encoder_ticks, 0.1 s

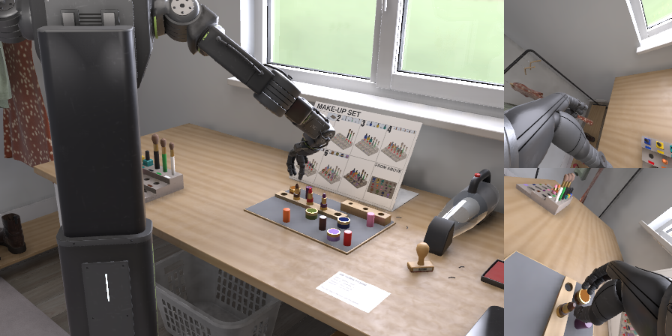R joints -38 46 25 71 106 -48 -85, 244 -568 866, 0 1 -100, 92 38 0, 28, tips 13 19 105, 20 59 105, 5 59 105, -8 34 55, -18 33 50. L joints 131 25 -112 102 88 -69 77, 546 31 1351, 0 0 -100, -100 0 0, 81, tips 13 10 103, 18 -89 104, 3 -90 105, -11 -90 102, -24 -88 86. Torso joints 916. Base. Camera -1330 -223 1511, 92 -12 -36, -13 -99 0
1611,2571,2335,2852,3255,1497,1077,28,13,19,105,20,59,105,5,59,105,-8,34,55,-18,33,50,3534,2337,771,3209,3055,1268,2920,81,13,10,103,18,-89,104,3,-90,105,-11,-90,102,-24,-88,86,916,0,0,2048

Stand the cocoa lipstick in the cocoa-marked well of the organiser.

1635,2563,2323,2818,3255,1495,1052,27,12,19,105,20,60,105,5,59,105,-8,34,55,-17,33,50,3534,2337,771,3209,3055,1268,2920,81,13,10,103,18,-89,104,3,-90,105,-11,-90,102,-24,-88,86,916,0,0,2048
